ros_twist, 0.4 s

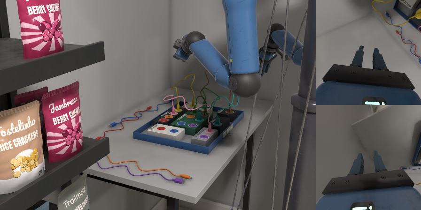R 549 -263 980, 39 -4 -92, -43 87 -22, 32. L 502 207 1119, 92 -12 -37, -25 56 -79, 30. Base. Camera -1048 900 1468, 88 -34 -33, -36 -93 -1

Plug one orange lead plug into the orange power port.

right_twist: {linear: {x: 0.000, y: 0.000, z: 0.000}, angular: {x: 0.00, y: 0.00, z: 0.00}}
right_gripper: {position: 0.032}
left_twist: {linear: {x: 0.110, y: 0.178, z: -0.055}, angular: {x: -0.93, y: -0.09, z: 0.66}}
left_gripper: {position: 0.030}
cmd_vel: {linear: {x: 0.000, y: 0.000}, angular: {z: 0.000}}
